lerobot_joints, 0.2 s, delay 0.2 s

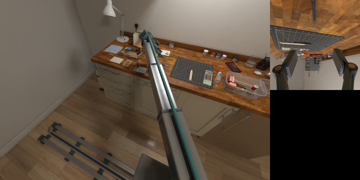R joints -32 97 280 242 -46 -101 -88, 941 363 127, 28 -66 -70, 92 38 0, 70. Torso joints 579. Camera 25 203 665, 59 27 -76, 42 -91 0
{"j1.pos": -31.8, "j2.pos": 96.9, "j3.pos": 279.6, "j4.pos": 241.9, "j5.pos": -46.2, "j6.pos": -101.3, "j7.pos": -88.3, "grip.pos": 73, "t1.pos": 578.5}

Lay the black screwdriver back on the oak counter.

{"j1.pos": -31.9, "j2.pos": 97.0, "j3.pos": 279.9, "j4.pos": 242.2, "j5.pos": -46.2, "j6.pos": -101.5, "j7.pos": -88.3, "grip.pos": 73, "t1.pos": 578.5}
